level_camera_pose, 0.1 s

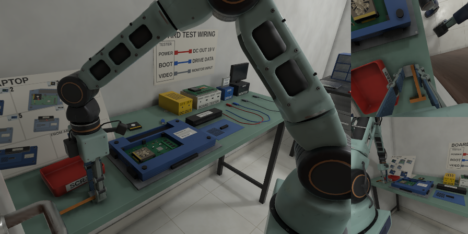R -201 419 443, 0 100 0, 65 0 -76, 35. Base. Camera 440, 1 42 91, 100 -3 0
R450605361500600500565500424035 B500500500

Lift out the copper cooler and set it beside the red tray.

R450605361500600500565500424054
